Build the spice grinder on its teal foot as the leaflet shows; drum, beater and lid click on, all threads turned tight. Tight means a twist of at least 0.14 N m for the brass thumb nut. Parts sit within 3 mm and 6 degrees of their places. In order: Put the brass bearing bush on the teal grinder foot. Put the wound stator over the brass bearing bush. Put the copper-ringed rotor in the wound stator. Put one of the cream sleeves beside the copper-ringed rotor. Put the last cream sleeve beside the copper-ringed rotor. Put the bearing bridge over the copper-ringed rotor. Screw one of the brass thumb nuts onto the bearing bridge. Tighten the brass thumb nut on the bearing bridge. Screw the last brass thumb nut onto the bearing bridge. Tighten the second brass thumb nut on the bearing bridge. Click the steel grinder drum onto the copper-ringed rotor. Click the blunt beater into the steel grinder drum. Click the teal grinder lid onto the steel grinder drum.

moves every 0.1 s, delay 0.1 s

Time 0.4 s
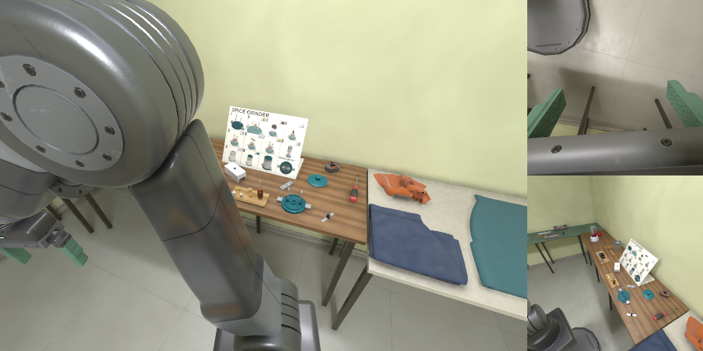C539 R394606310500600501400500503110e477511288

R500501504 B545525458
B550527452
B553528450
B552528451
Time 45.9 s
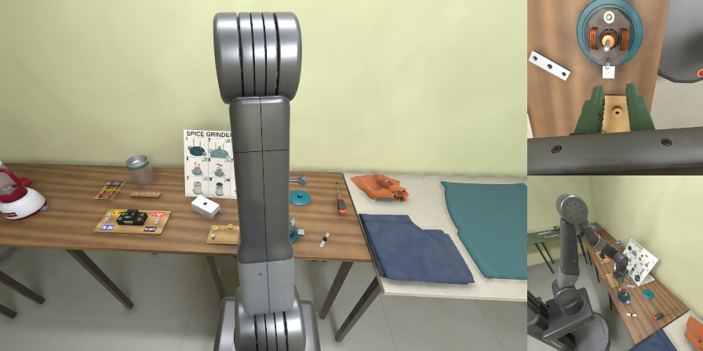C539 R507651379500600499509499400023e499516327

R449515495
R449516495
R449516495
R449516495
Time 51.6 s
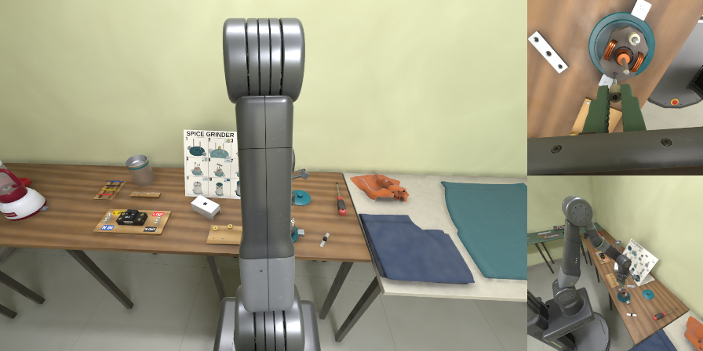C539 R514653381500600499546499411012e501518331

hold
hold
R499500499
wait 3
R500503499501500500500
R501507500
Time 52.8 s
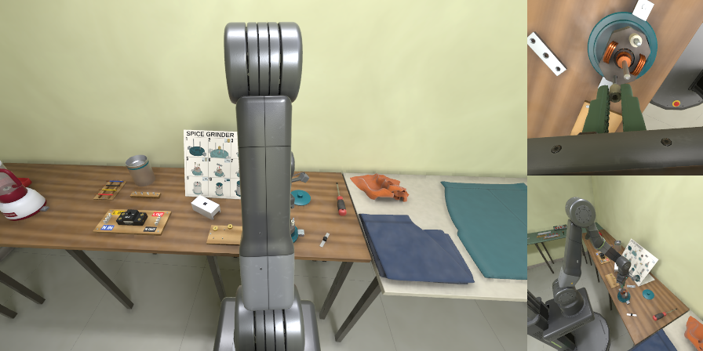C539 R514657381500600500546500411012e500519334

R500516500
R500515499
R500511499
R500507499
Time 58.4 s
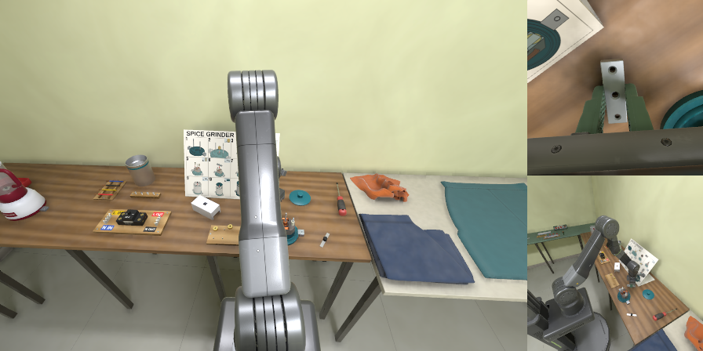C539 R507679408500600500584500446021e495540363

R507458483500517500500
R511457476500524500500
R514459472499529500500
R515462469499531500500
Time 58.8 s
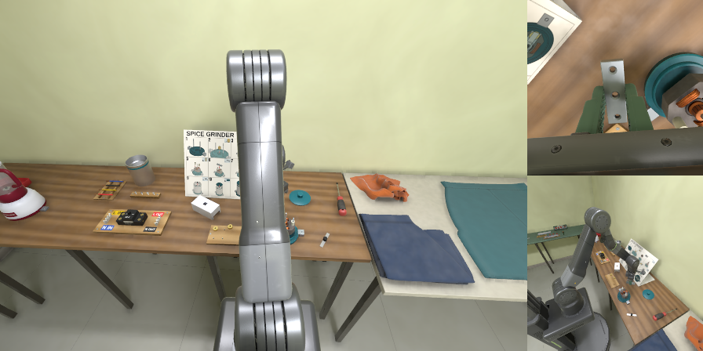C539 R510663402500600501569501428021e498528349

R515465468499532500500
R515475469500532500500
R514486472500531499500
R511494477499526499500
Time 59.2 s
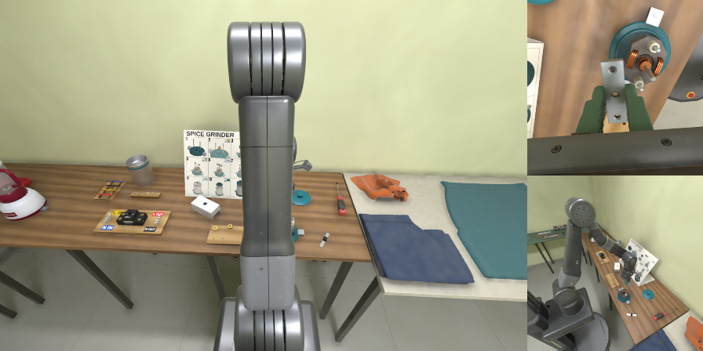C539 R517648389500600500528500404021e502518332

R509498482499521500500
R506504488500512500500
R503507494500505500500
R500505497
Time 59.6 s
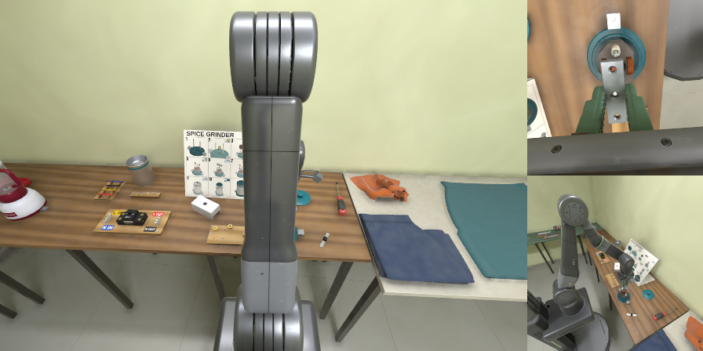C539 R521647381500600500497500400021e504516327

R500502499
hold
hold
R499504500501499500500
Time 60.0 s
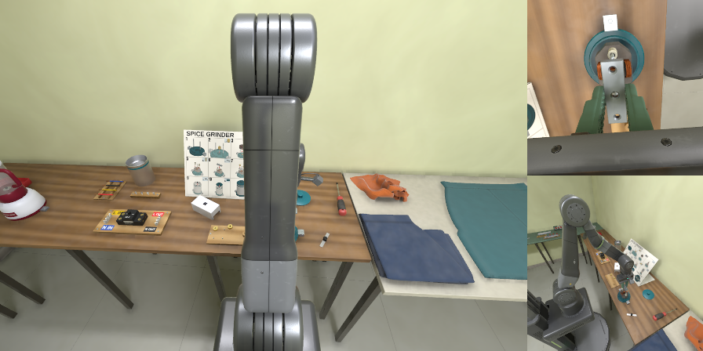C539 R521649381500600499495499400021e504516328

R499508500501499501500
R500509499
R500509499
R500510499
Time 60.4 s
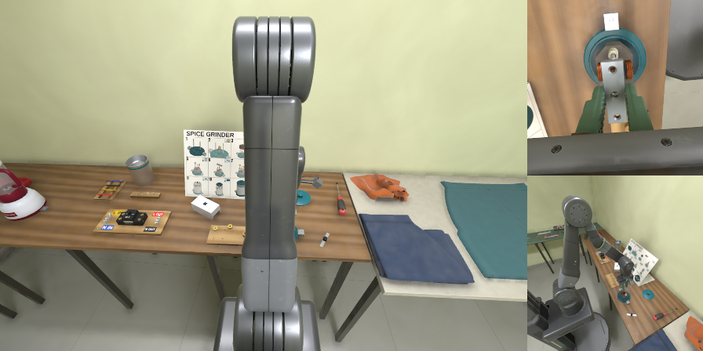C539 R521652381499600500496500400021e504517331

R500511499
R500511499
R500511499501500500500
R500511499
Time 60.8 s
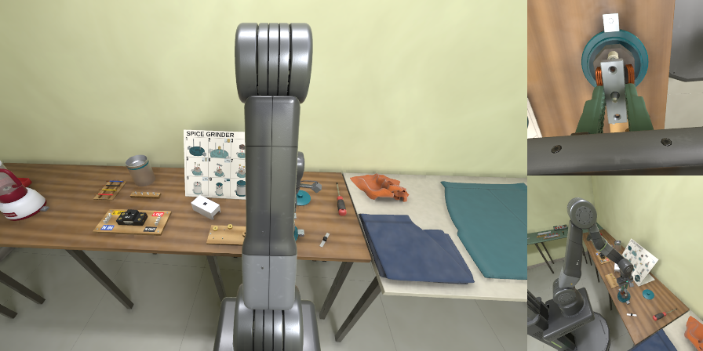C539 R521657381499600500496500400021e504519335

R500511499
R500510500
R500508500
hold
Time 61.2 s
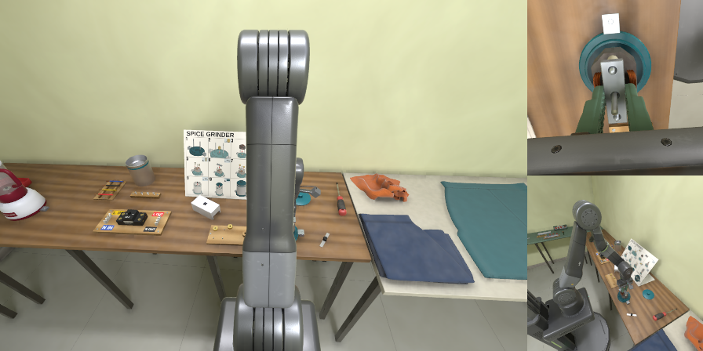C539 R521662381499600501496501400021e504522340

R500501499
hold
hold
R500501499500500500510
R500501499500500500509
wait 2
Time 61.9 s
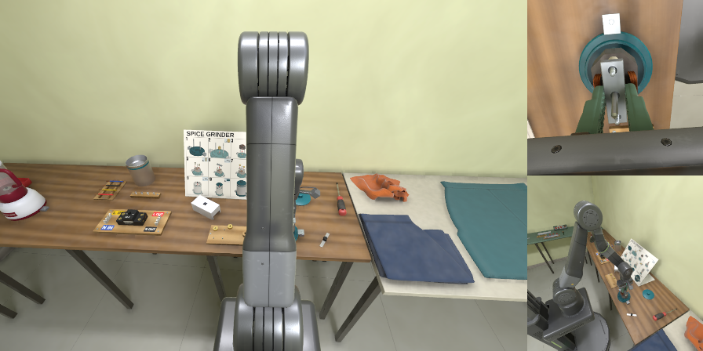C539 R521663381499600501496501400021e504522340

hold
hold
R500496499
R500490499
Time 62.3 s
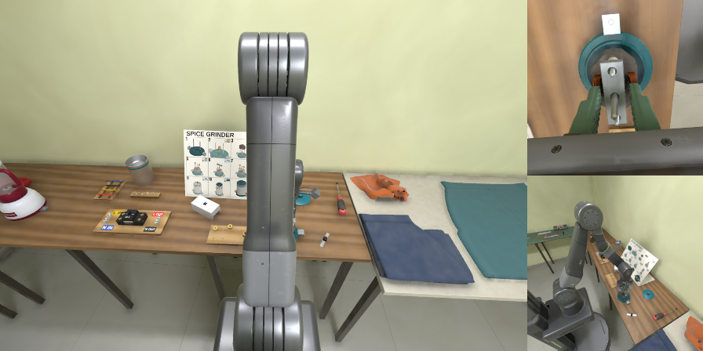C539 R521663381499600501496501400030e504522341

R500482499
R500475499
R500470499
R500469499
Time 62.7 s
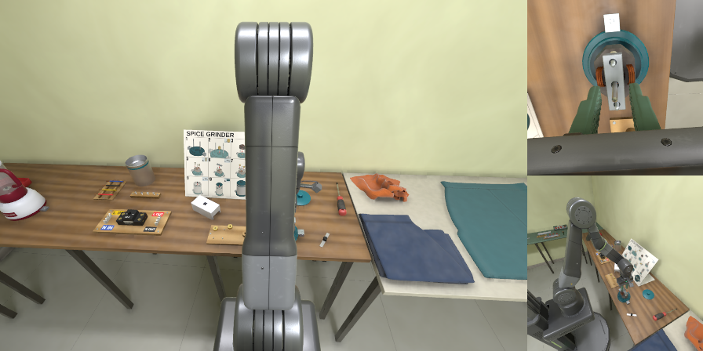C539 R521654381499600501496501400030e504519334

R500473499
R500480500
R500488500
R499495499
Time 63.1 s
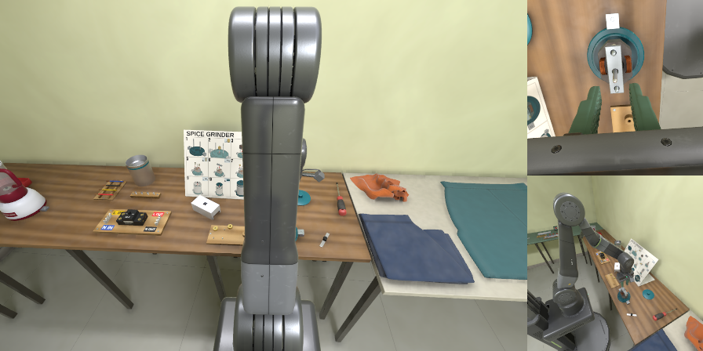C539 R521644381499600501496501400030e504514324

hold
R500500499
hold
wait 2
B500506500
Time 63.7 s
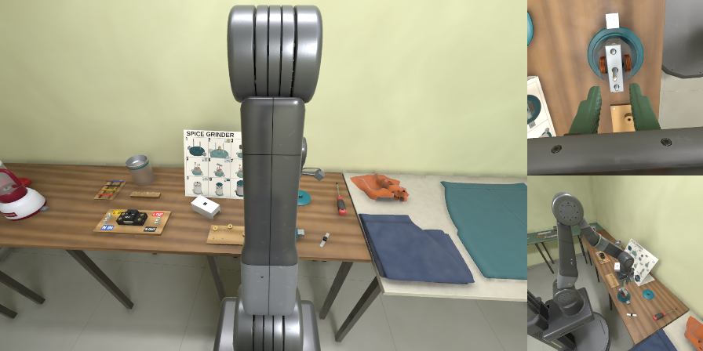C539 R521643381499600501496501400030e504514323

B500517500
B500529500
B501540500
B501549500
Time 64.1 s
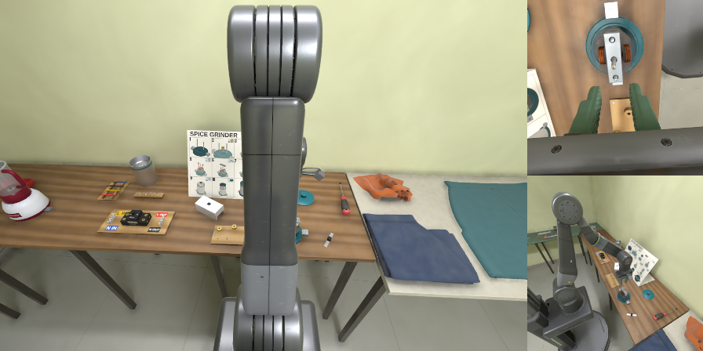C539 R520643381499600501496501400030e503514323

B501556499
B501561499
B501564500
B501565500
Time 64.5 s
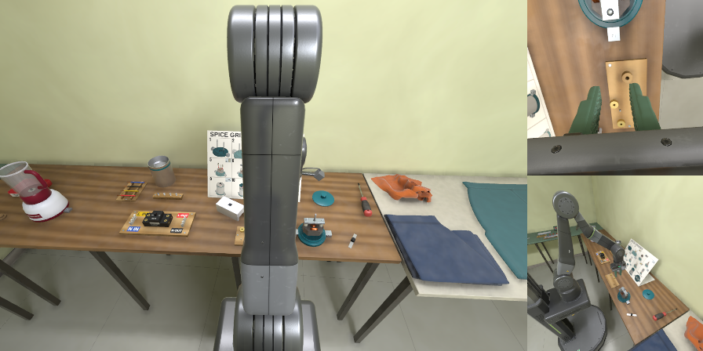C539 R521643381499600501496501400030e504514323

B501563500
B501559500
B500553500
B500546499
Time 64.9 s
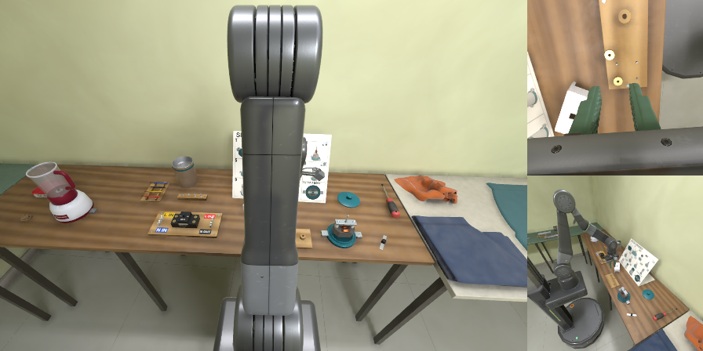C539 R521643381499600501496501400030e504514323

B501536499
B501525500
B500513500
hold
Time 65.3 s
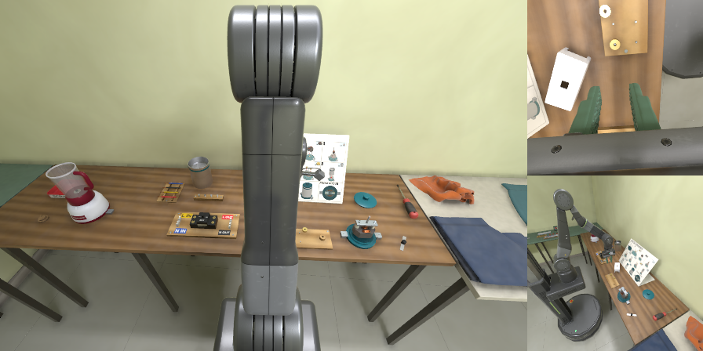C539 R521643381499600501496501400030e505514323

hold
hold
hold
hold
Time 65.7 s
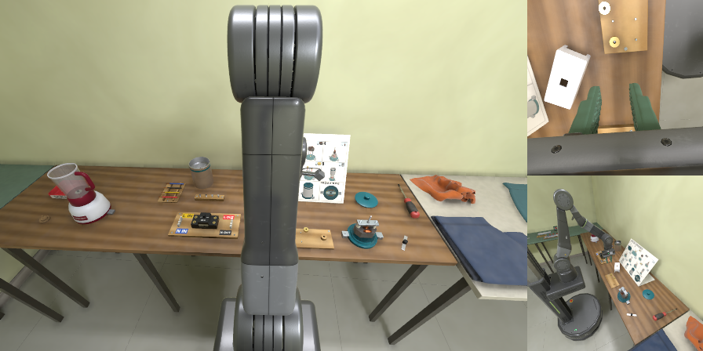C539 R521643381499600501496501400030e504514323

R506507500500497500497
R514516500500493500500
R523526502500489500500
R529533502500486499500
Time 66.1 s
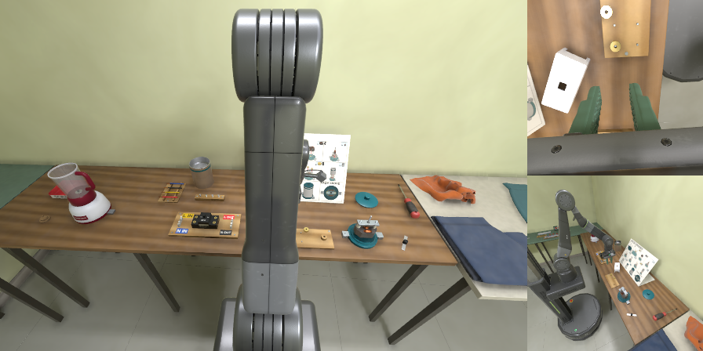C539 R524647381499600501501501400030e505515326

R532537502500484499500
R531537502500484499500
R527533502500486499500
R521527502500489499500
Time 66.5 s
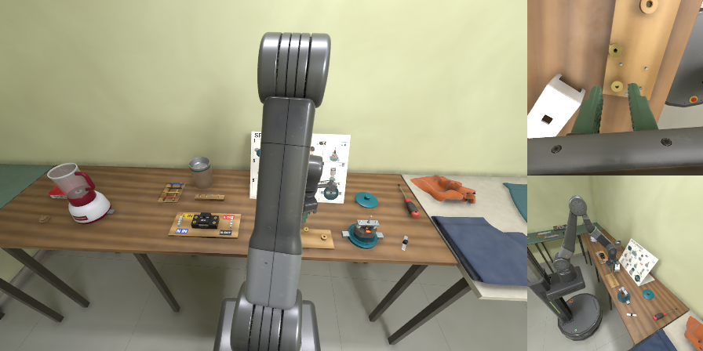C539 R537662382499600500524500403027e513524342

R512520500501494499500
R505514499501498500500
R501507499
hold
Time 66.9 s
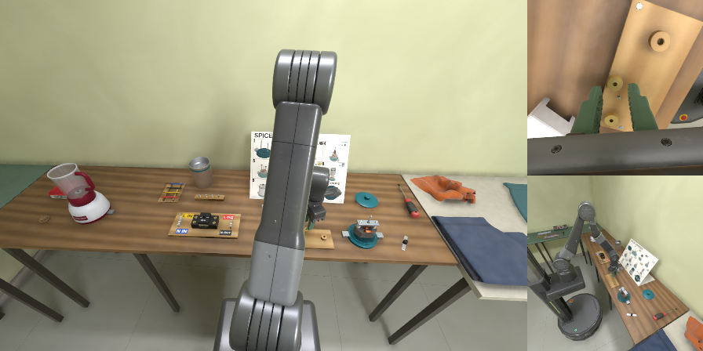C539 R543672383500600500534500406027e519530350

hold
hold
R498506499500500499500
R497514499
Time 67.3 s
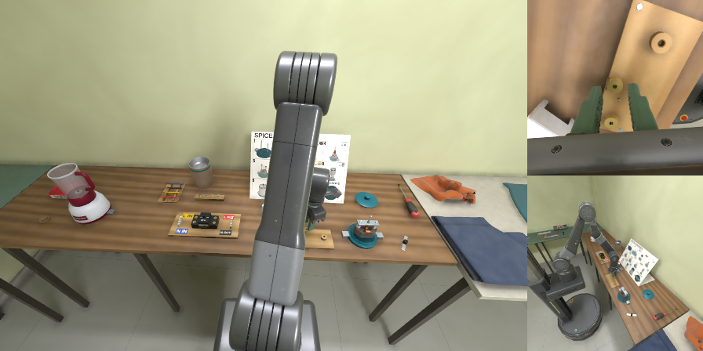C539 R543673383500600500534500406027e519531351

R498515499
R499511499
R499506499
R499502499500499500500
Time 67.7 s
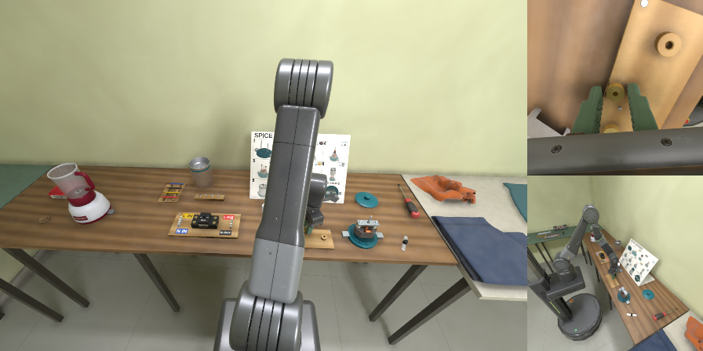C539 R542679383500600500534500406027e519534355

hold
R500499499500500500487
hold
hold
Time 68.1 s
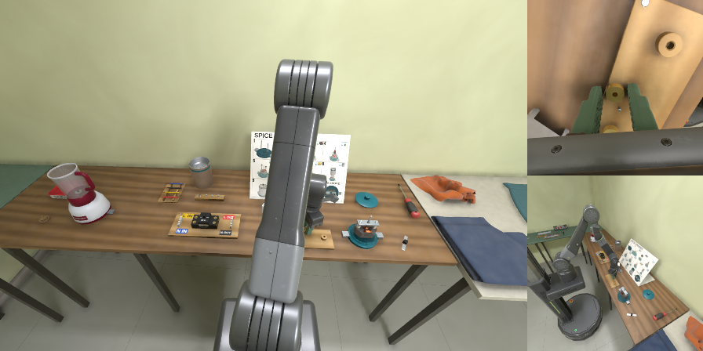C539 R542679383500600500535500406027e519535356

hold
R499498499
R499493499500500500495
R501487499
R505478499
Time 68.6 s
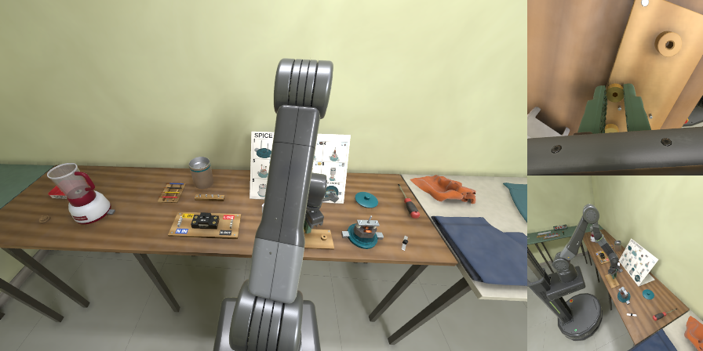C539 R542678383500600500535500406018e519534355

R512471498500499500500
R526471496500497500500
R539474496500495500500
R545476496500494500500
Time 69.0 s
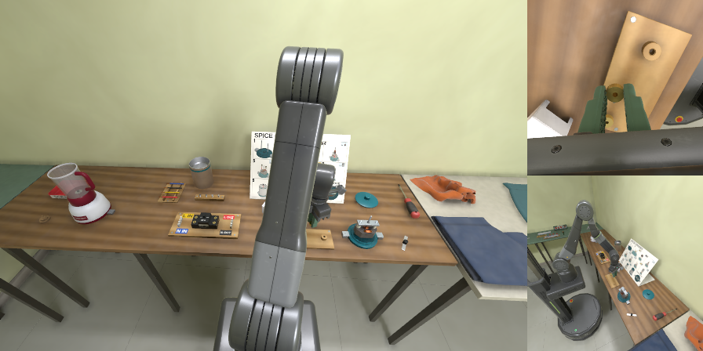C539 R549667382500600500537500407018e521528346

R546476495500494500500
R545477495500495500500
R545477495500495499500
R546476495500494499500
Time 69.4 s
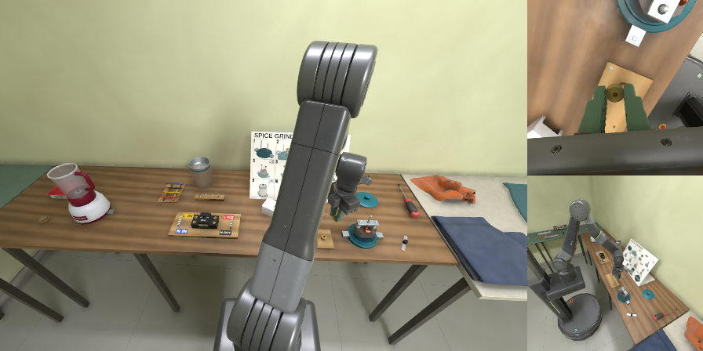C539 R568657381499600500545500411018e529525339

R546477495500494500500
R546481495500494500500
R544486496500495499500
R539491496500495499500
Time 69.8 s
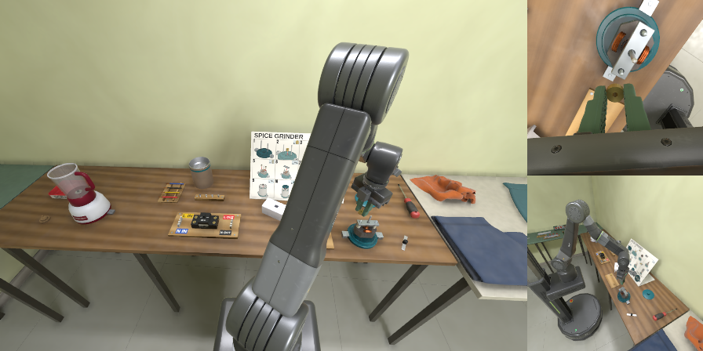C539 R589648379499600500553501415018e537526335

R531496496500496500500
R519502497500498500500
R508507499500499499500
R502506499
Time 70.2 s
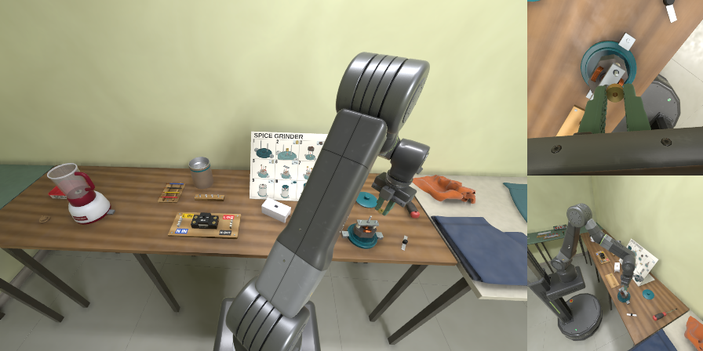C539 R602646378499600500557501418018e544529335

hold
R499499499
hold
hold
hold
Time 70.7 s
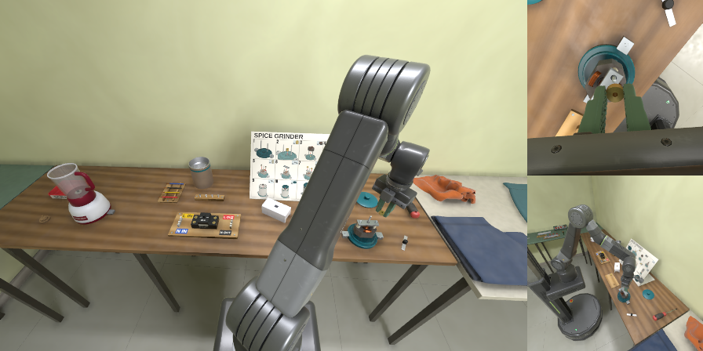C539 R603648378500600500558500418018e545530336

R498506499
R497512499
R497516499
R497515499
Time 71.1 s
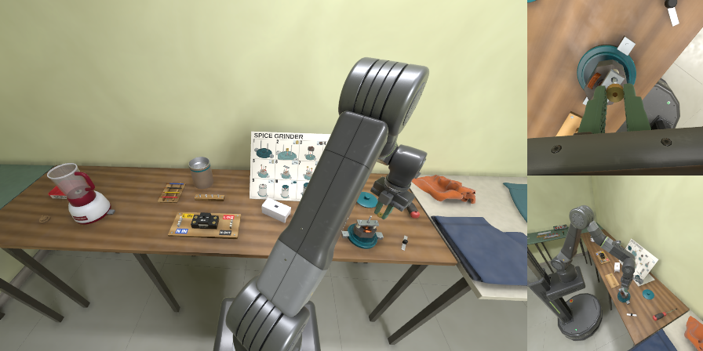C539 R603652378500600500558500418018e546531337

R498511499
R498507499
R499505499500500501500
R499505499
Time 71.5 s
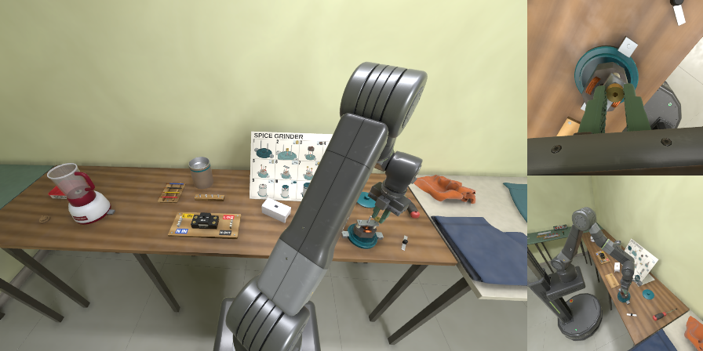C539 R602657377500600500558500418018e548533339

R499505499
R499504499
hold
R499501499
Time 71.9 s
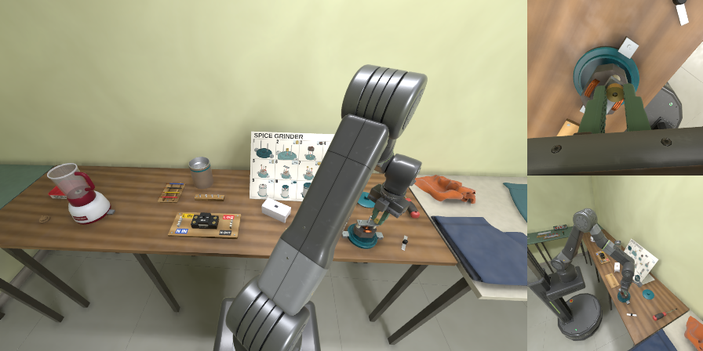C539 R602658377499600500558500418018e549534340

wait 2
R499501499500523500500
R499501499500546500500
R499501499500555500500
R499501499500556500500
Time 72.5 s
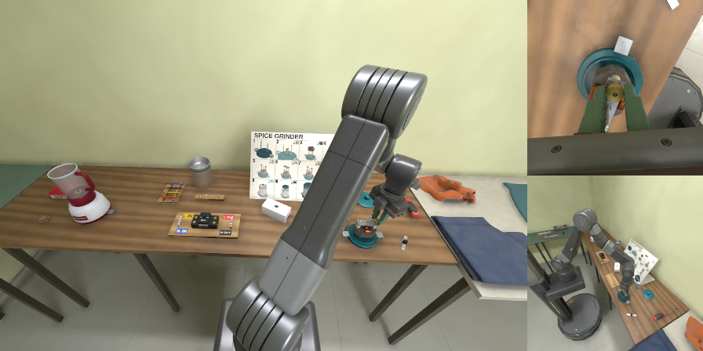C539 R602658377499600500528500404018e549534340

R499501499500556500500
R499501499500556500500
R499501499500556500500
R499501499500556500500
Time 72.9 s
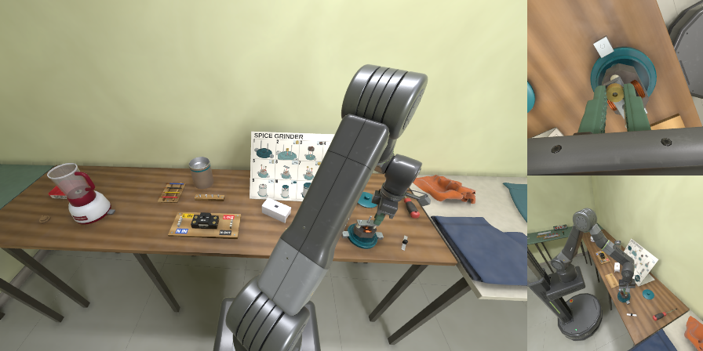C539 R602658377500600501447500415018e549534340

R499501500500557500500
R499501500500557500500
R499501500500556500500
R499501499500556500500
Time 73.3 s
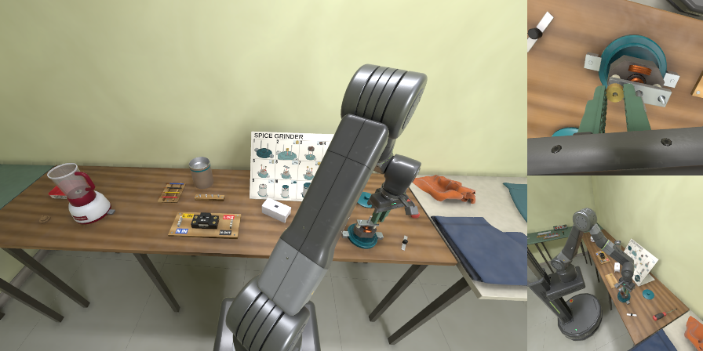C539 R602659378500600501402500483018e549534340

R499501499500556500500
R500501499500556500500
R500501499500556500500
R500500499500556500500
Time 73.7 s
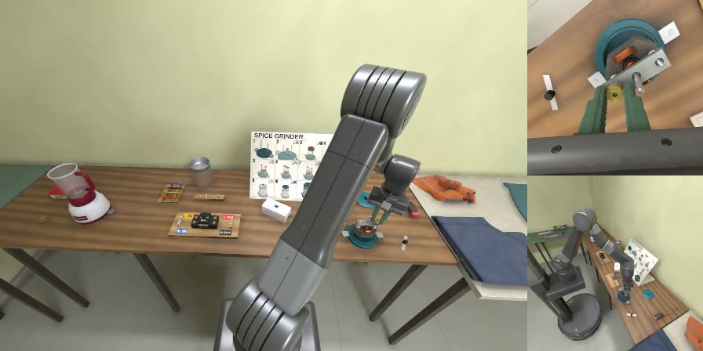C539 R602659377501600500421500561018e549534340

R499500499500556500500
R499500499500556500500
R499500499500556500500
R500500499500556500500
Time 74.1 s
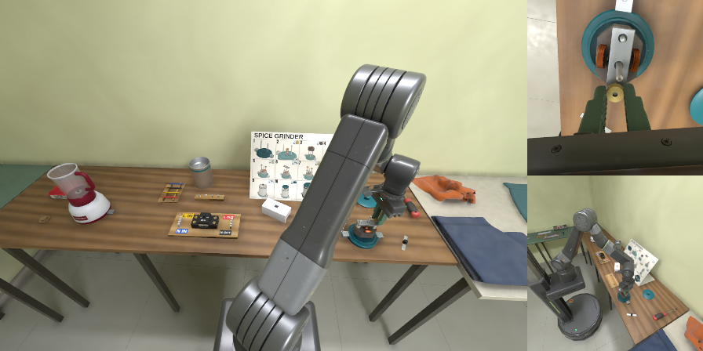C539 R602659377500600500493500600018e549534340

R500500499500556500500
R500500499500556500500
R499500499500555500500
R499500499500555500500
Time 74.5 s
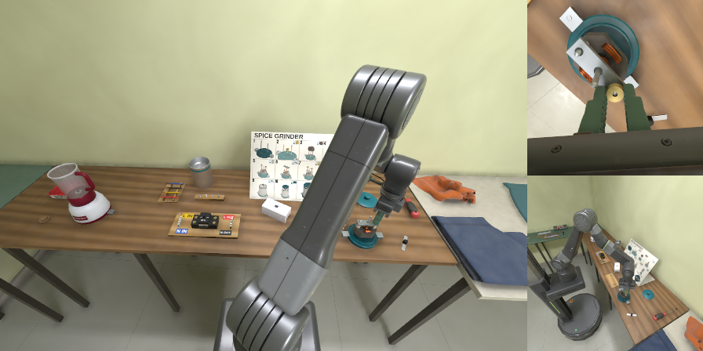C539 R602659377500600499570501572018e549534340

R499500499500556500500
R499500499500556500500
R499500499500555500500
R499500499500552500500
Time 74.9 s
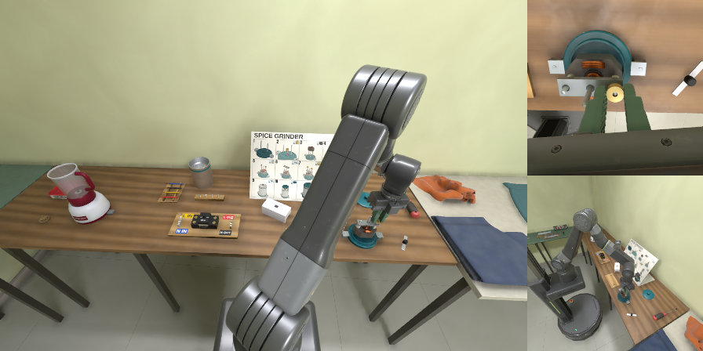C539 R602659377499600500600501496018e549534340

R499500499500533500500
hold
hold
hold
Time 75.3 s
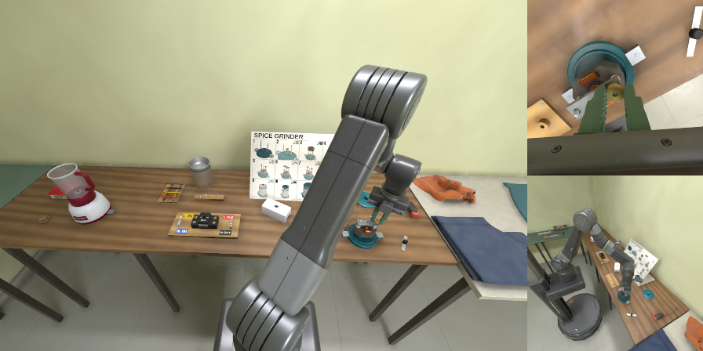C539 R602659377499600500586501449018e549534340

R499500499500500500510
R499500499500500500505
hold
hold
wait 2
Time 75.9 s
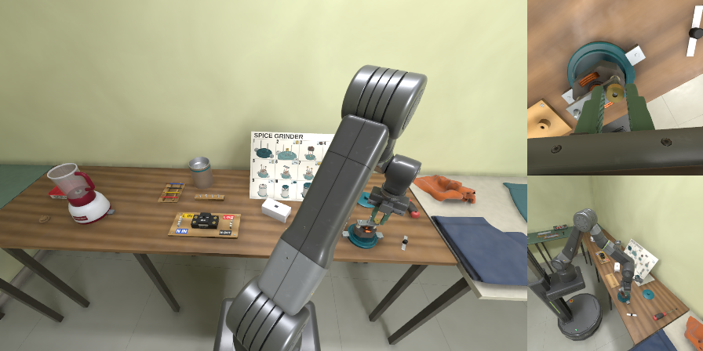C539 R602659377499600500586501449023e549534340

R499499499500487500500
R499499499500465500500
R499499499500450500500
R499499499500445500500
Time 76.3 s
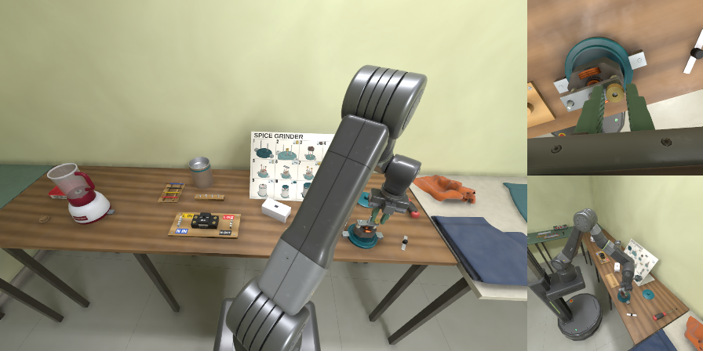C539 R602659377499600500598501481023e549534340

R499499499500444500500
R499499499500444500500
R499499499500445500500
R499499500501445500500
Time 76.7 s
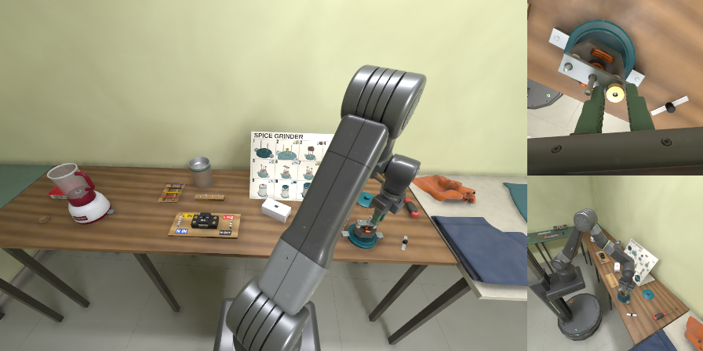C539 R602659377500600499580501560023e549534340

R499499500501444500500
R500499499500444500500
R500499499500445500500
R499499499500445500500
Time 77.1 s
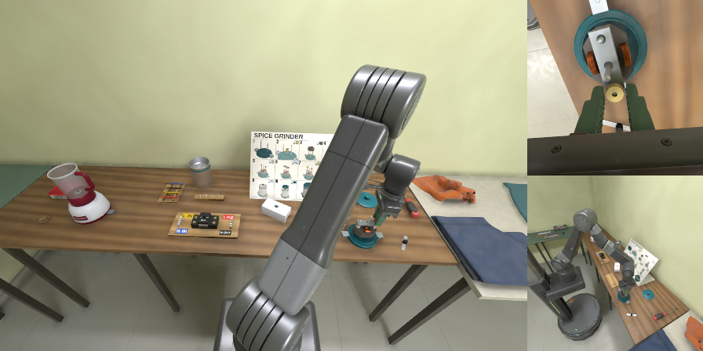C539 R602659377500600500509500600023e549534340

R499499499500444500500
R499499499500444500500
R499499499500445500500
R499499499500445500500
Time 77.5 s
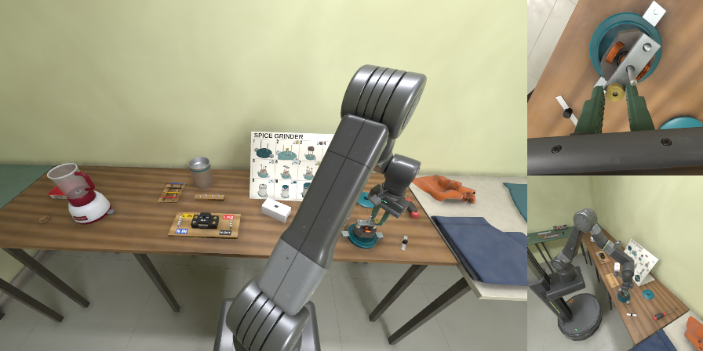C539 R602659377500600500432500573023e549534340

R499499499501444500500
R499499499501444500500
R499499499500445499500
R499499500500445499500
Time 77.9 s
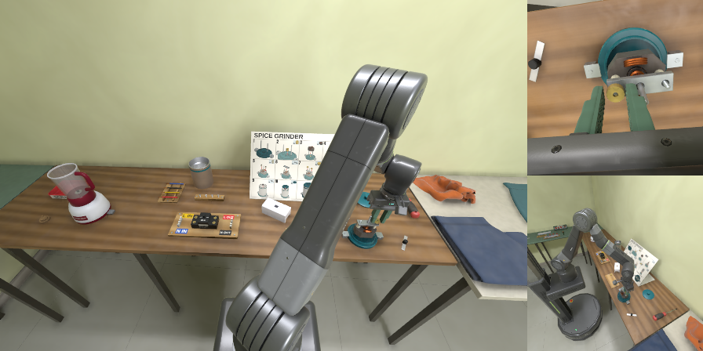C539 R602659377500600501400500498023e549534340

R499499500500444500500
R499499499500444500500
R499499499500445500500
R499499499500445500500
